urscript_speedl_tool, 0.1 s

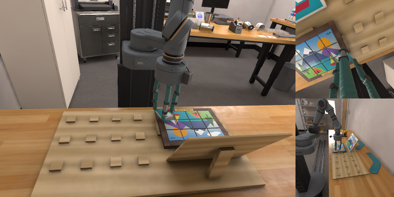R 94 413 534, 0 100 0, -90 0 -44, 59. Base. Camera 483, 5 56 83, 100 -8 0

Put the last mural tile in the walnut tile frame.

speedl(in_tool([-0.035, -0.056, 0.041, 0.05, 0.02, 0.72]), a=5)
rq_move(159)
set_base([0.000, 0.000, 0.00])
